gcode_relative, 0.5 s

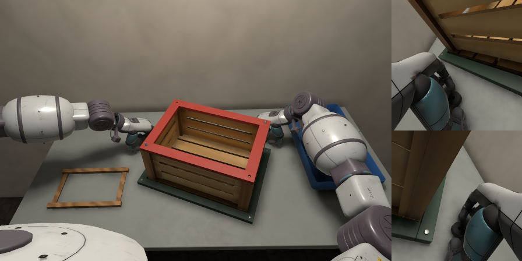R 933 -163 -1, 0 0 -100, 26 96 0, 25, tips 25 26 133, 25 89 134, 9 54 92. L 742 288 0, 0 0 -100, -86 51 0, 25, tips 24 -26 134, 25 -90 135, 9 -54 93. Base. Camera 191 -175 764, 65 27 -71, 36 -93 -3

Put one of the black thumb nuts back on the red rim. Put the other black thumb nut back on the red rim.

T1 G91 G1 X0.3 Y0.2 Z-1.3 A0.0 B0.0 C0.0 S18.2
T1 M100 (thumb) -1.1 5.7 0.1
T1 M100 (index) -0.1 -5.2 0.1
T2 G91 G1 X0.0 Y-0.1 Z-0.5 A0.0 B0.0 C0.0 S17.2
T2 M100 (thumb) -0.1 -5.3 -0.7
T2 M100 (index) 0.6 6.7 -0.1
